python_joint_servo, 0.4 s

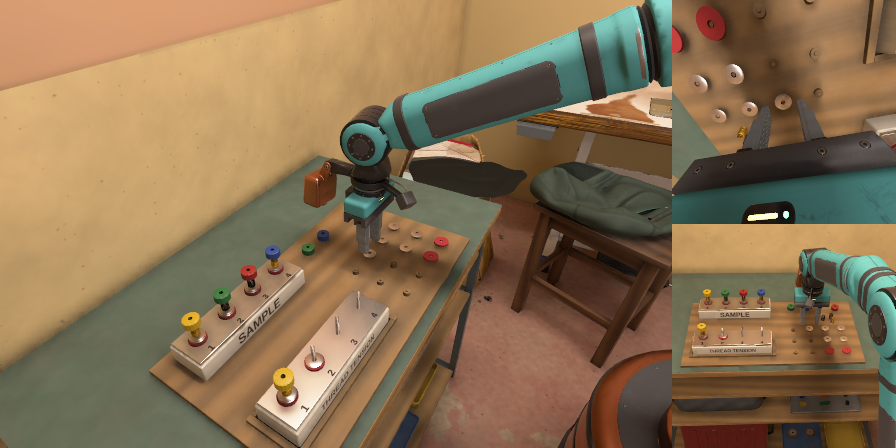R joints 7 17 98 0 64 10, 791 -83 774, 0 0 -100, 28 96 0, 37. Camera 646 530 1279, 27 -76 -59, -95 -30 -4
arm.servo_j([0.114, 0.295, 1.718, 0.004, 1.124, 0.169])
arm.gripper.move(0.037)

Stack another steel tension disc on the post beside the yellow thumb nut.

arm.servo_j([0.113, 0.300, 1.723, 0.000, 1.115, 0.171])
